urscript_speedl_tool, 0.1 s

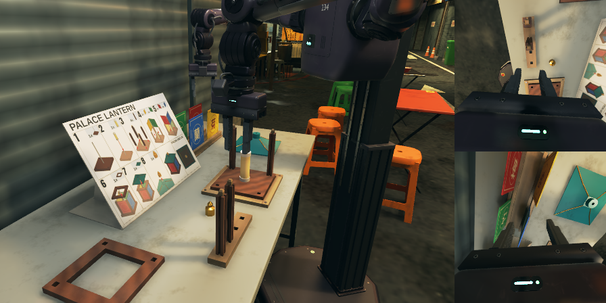R -93 265 1283, 0 100 0, 100 0 6, 62. L 27 251 658, 0 100 0, -86 0 51, 34. Base. Camera 1295, 1 37 93, 100 -2 0

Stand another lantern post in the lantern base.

speedl(in_tool([-0.004, -0.001, 0.000, 0.00, 0.00, 0.00]), a=5) # right
rq_move(111) # right
speedl(in_tool([0.118, -0.010, 0.086, -0.06, -0.06, -0.55]), a=5) # left
rq_move(175) # left
set_base([0.000, 0.000, 0.00])
